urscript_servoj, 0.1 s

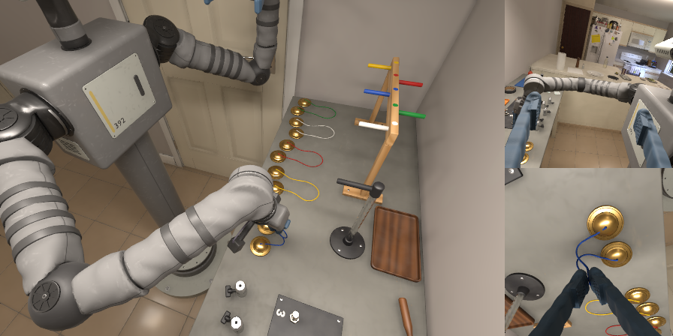R joints 74 32 -72 95 -130 98 124, 580 -73 953, 11 30 -95, -99 10 -9, 2. L joints 48 34 28 121 -89 119 -39, 317 246 1351, 3 -100 -7, -100 -3 5, 124. Camera 685 -374 1572, -31 56 -77, 90 44 -4
servoj([1.2928, 0.5666, -1.2521, 1.6502, -2.2618, 1.7180, 2.1613]) # right
rq_move(252) # right
servoj([0.8322, 0.5964, 0.4860, 2.1094, -1.5567, 2.0724, -0.6830]) # left
rq_move(0) # left

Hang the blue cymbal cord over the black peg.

servoj([1.3268, 0.6568, -1.1717, 1.8109, -2.1666, 1.7313, 2.0834]) # right
rq_move(255) # right
servoj([0.8329, 0.5975, 0.4848, 2.1090, -1.5569, 2.0728, -0.6835]) # left
